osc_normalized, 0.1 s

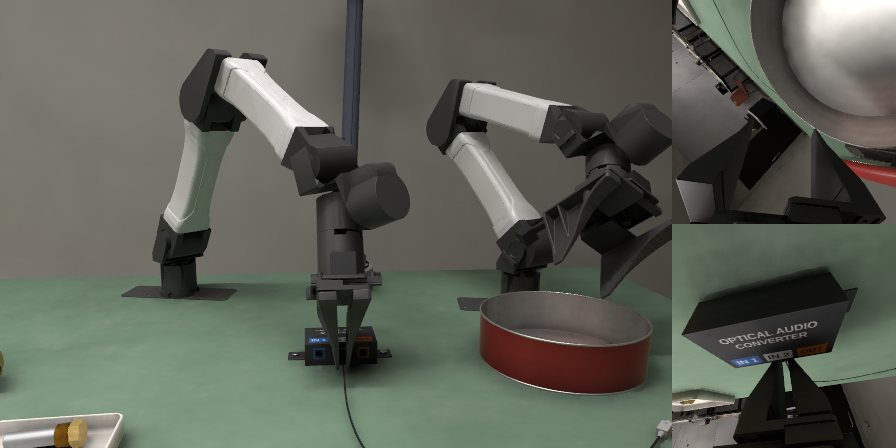R 348 38 816, 47 9 -88, -19 98 0, 9. L 282 329 917, 81 -20 -55, -19 79 -57, 75. Camera 969 119 1094, -98 -14 -17, -14 99 -1

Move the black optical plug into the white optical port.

[0.000, 0.000, 0.000, 0.000, 0.000, 0.000, 1.00, 0.000, 0.000, 0.000, 0.000, 0.000, 0.000, -1.00]
